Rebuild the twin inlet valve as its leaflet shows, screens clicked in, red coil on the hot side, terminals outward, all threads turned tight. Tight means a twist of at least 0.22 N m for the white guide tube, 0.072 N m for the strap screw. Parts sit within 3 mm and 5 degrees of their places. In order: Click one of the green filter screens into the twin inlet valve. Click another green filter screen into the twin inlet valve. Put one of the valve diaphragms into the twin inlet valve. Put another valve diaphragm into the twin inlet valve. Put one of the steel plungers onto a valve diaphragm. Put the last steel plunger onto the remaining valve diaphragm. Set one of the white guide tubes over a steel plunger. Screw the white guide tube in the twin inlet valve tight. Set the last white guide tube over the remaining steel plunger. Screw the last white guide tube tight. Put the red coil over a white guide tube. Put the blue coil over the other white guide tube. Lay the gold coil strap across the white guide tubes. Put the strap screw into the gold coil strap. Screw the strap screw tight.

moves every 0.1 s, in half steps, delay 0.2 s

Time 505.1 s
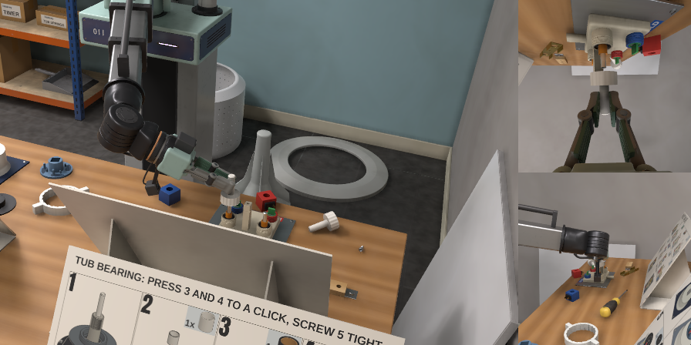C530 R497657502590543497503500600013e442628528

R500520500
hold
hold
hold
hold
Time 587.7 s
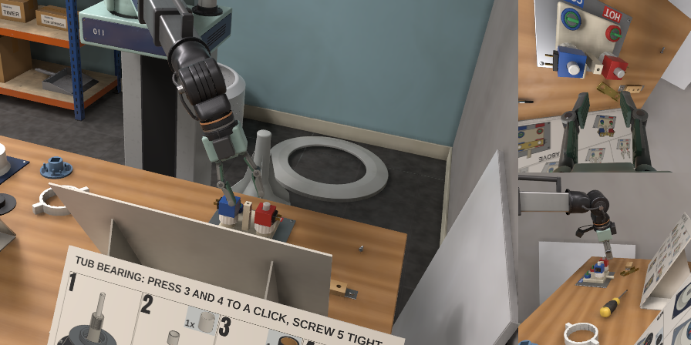C530 R507655491540590481590458490046e477603525

R523500466538608482500
R521500468538608482500
R521500468537608480500
R523500469534610480500
R523500469534610480500
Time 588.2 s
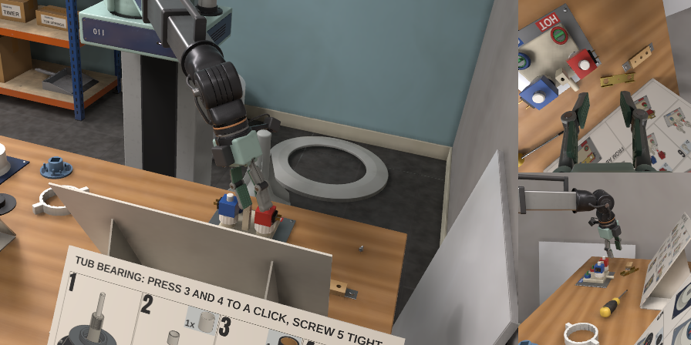C530 R511656484535591478551462423046e483602519

R524500468533610479500
R523500466533610479500
R523506466531610478500
R521518468528610477500
R520540472524596479500
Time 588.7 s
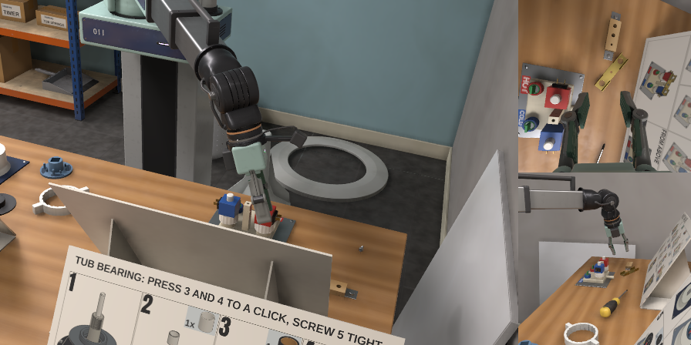C530 R516656478530592475478481404046e490602514

R516566479518576485500
R510578487513548490500
R506572494506526494500
R503550497
R500528500
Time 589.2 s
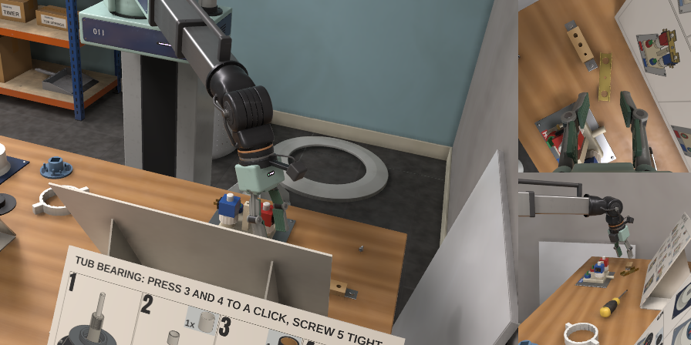C530 R519666473526593473430499429046e495612511

hold
hold
hold
hold
R500516500
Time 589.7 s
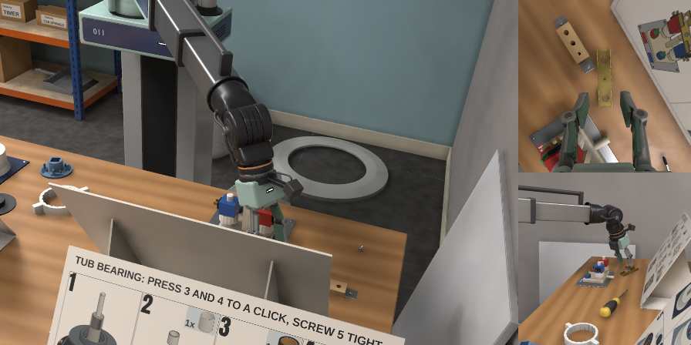C530 R519671473526593472428500431046e495615511

R500532500
R500548500
R500554500
R500548500
R500538500
R500524500
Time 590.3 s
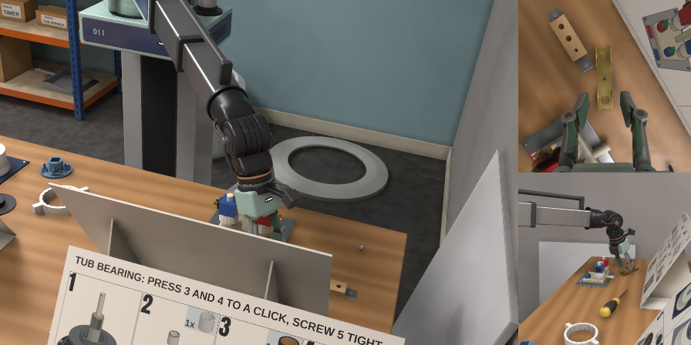C530 R519678473526593473428500431046e495622511

hold
hold
R500500500500500500473
hold
hold
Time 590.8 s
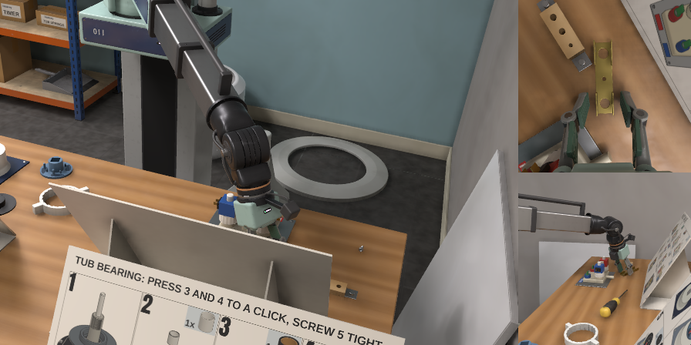C530 R519682473526593473428500431046e495625511

hold
hold
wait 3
R500478500
R500452500
R500414500
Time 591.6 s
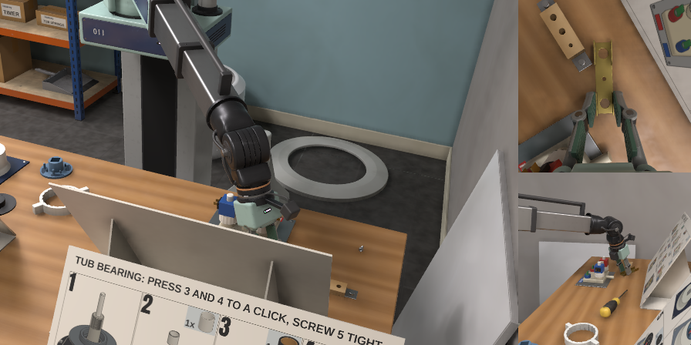C530 R519682473526593473428500431025e495624511

R497390503500498500500
R489378517501492501500
R476380535501482501500
R457402562501468501500
R442432586503456500500
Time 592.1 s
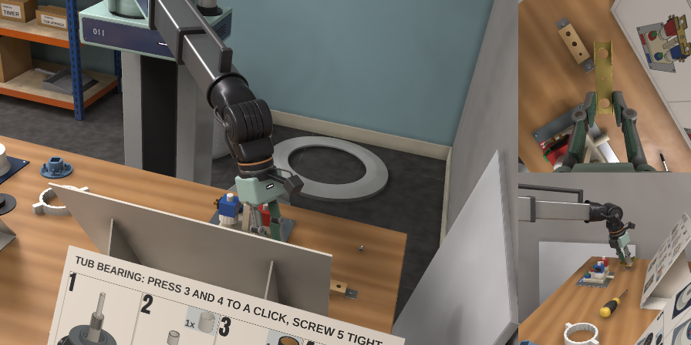C530 R519664474526593473429500430025e493606513

R432464604501448499500
R427484611501444499500
R432498604500446497500
R442508589499454499500
R460518559499468499500
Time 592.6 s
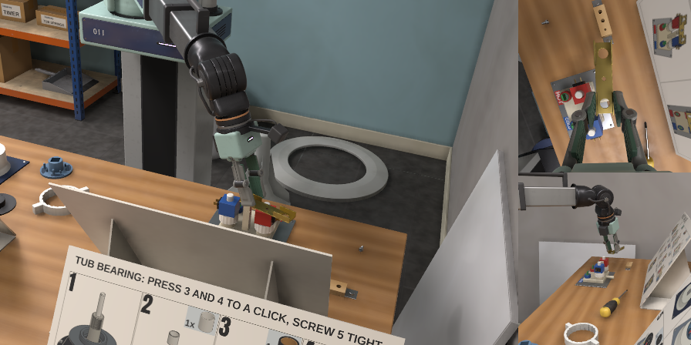C530 R508653490532593482451500413025e481599523

R477524534500482500500
R491520514
hold
hold
R500502500
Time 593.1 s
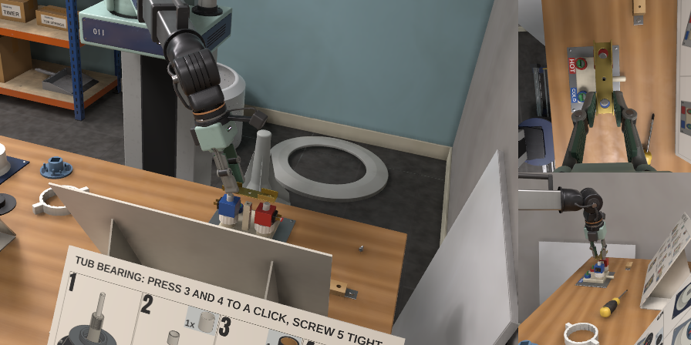C530 R500656502536593489471500404025e472602532

hold
hold
R500502500
R500506500
R499512501
R497514500
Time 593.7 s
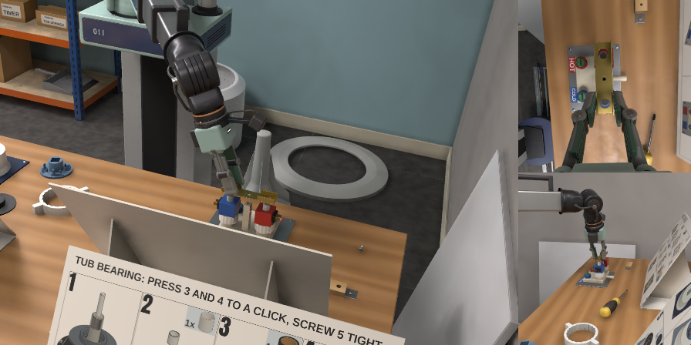C530 R500656502536593489471500404025e472602532

R497516500
R500516500
R500516500
R500514500
R500514500
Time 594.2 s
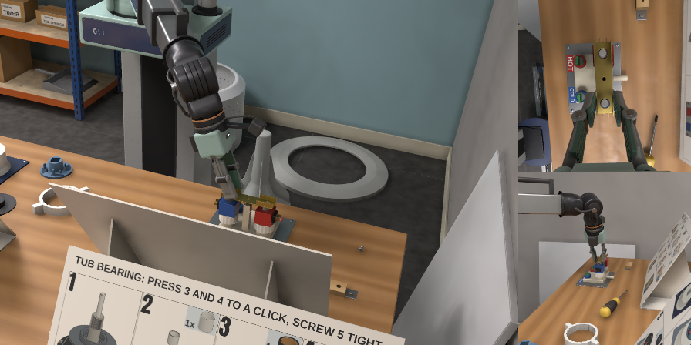C530 R500660502536593489471500404025e472605532

hold
hold
hold
R500502500500500500510
R500502500500500500508
hold
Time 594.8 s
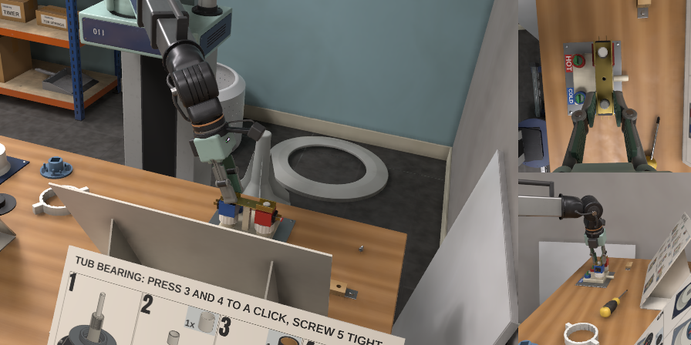C530 R500661502536593489471500404025e471606532

hold
hold
R500486500
R500464500
R510448499494482503500
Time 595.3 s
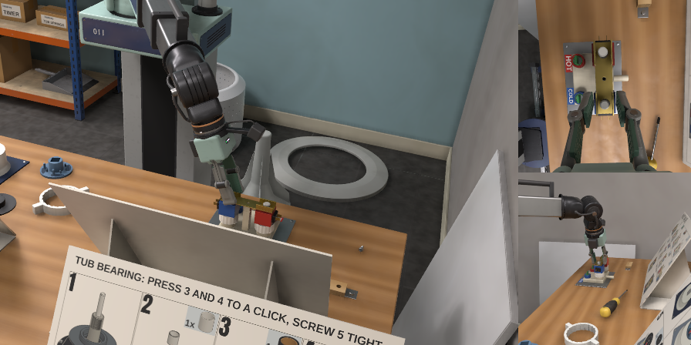C530 R500662502536593489471500404033e471607532

R523446497484456507500
R538460493474428514500
R548476492469410517500
R555488490466400520500
R557496492466394520489
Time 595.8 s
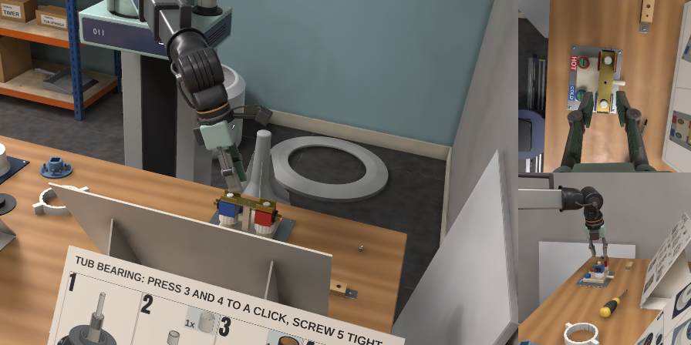C530 R503653501534593489495491401033e477599530

R558500490467392521500
R557500492467390521500
R557500492469390520500
R557500492472390520500
R558500490472390520500
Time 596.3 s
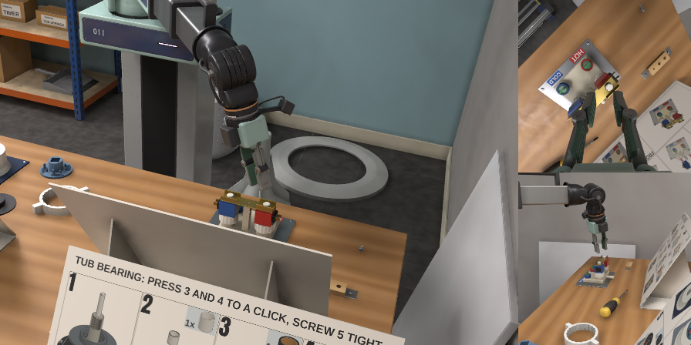C530 R515652499528596491564474427022e490597527

R558500490473388518500
R558500490474388520500
R557500492476388518500
R557500492479388518500
R557500492479388518500
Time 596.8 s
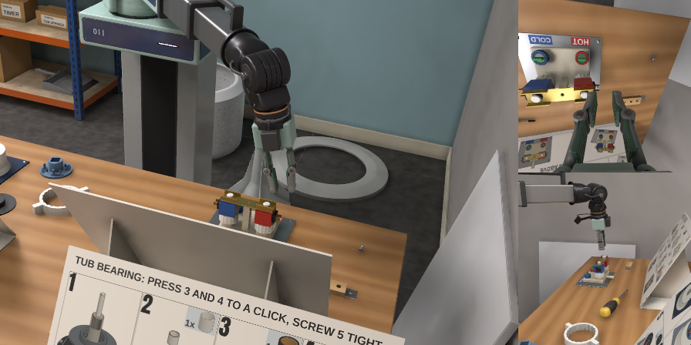C530 R526652498522597491597478497022e503596524

R558500490482386518500
R558500490482386518500
R559500492484386518500
R557500492486386517500
R557500492486386517500
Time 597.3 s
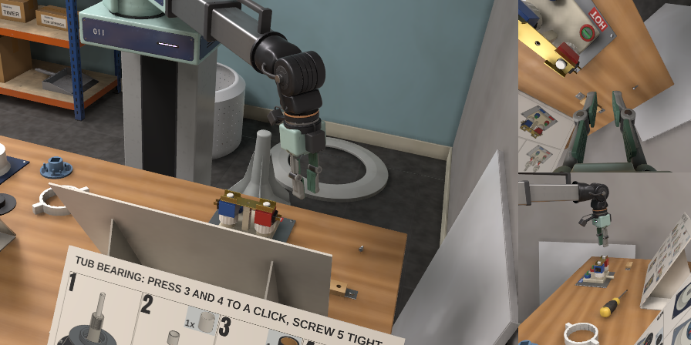C530 R538652496515599493572494569022e517596521

R557500492489386517500
R558500490490386516500
R558500490491386517500
R558500490493386516500
R557500492494386517500
